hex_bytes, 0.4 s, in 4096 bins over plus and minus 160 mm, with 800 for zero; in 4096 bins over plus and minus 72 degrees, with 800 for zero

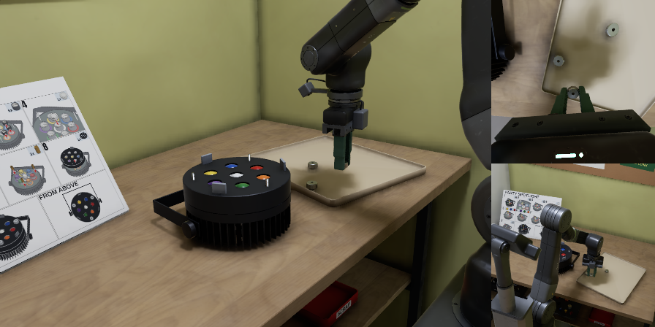R 188 343 935, 0 100 0, 52 0 85, 22. Base. Camera 414, -1 34 94, 100 4 0

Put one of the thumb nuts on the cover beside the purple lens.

9A95405447F8804723FF2800800800
